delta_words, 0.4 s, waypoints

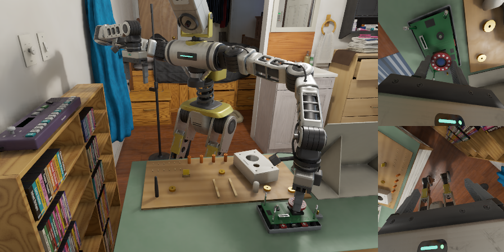R -235 242 1084, 0 100 0, -78 0 63, 110. L 323 500 582, 0 100 0, 43 0 90, 49. Base. Camera 569, 0 40 92, 100 0 0

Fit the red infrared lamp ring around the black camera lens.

L down 16 close 8 B500500500
